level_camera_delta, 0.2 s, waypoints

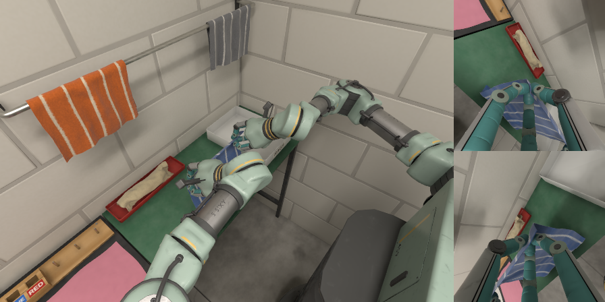R 16 534 570, -59 66 47, 52 75 -41, 0, tips 0 -8 147, 6 4 148, -3 3 145. L -109 536 412, -60 66 46, -51 -75 41, 0, tips 0 8 148, 6 -4 147, -5 -4 148. Base. Camera 1625, -2 72 70, 100 3 0

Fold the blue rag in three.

R496464504502500502550t500533475i461478459m534480464 L496464502502500502552t500466474i460523459m538523460 B500500500
